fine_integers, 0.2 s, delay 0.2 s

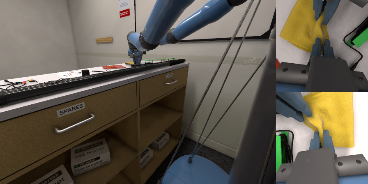R 722 -271 919, 4 29 -96, 100 4 5, 11. L 689 -209 921, 31 -47 -83, -92 -37 -13, 10. Camera -40 567 1041, 64 -69 -34, -74 -67 -2
72197,-27144,91873,-20291,-21322,-3605,1061,68918,-20925,92094,23014,-16231,8040,960

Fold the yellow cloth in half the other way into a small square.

72134,-27157,91033,-20249,-21208,-3448,648,69393,-20723,91336,23201,-16722,8622,460
